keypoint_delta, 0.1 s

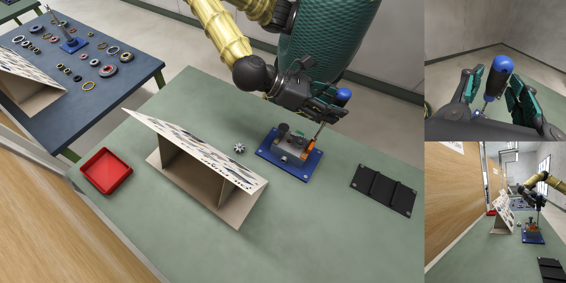R 277 412 344, 92 30 -24, -25 -3 -97, 54. Base. Camera 674, -7 85 52, 100 8 0

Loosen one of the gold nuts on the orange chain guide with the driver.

R509481497485537506487536505 B500500500
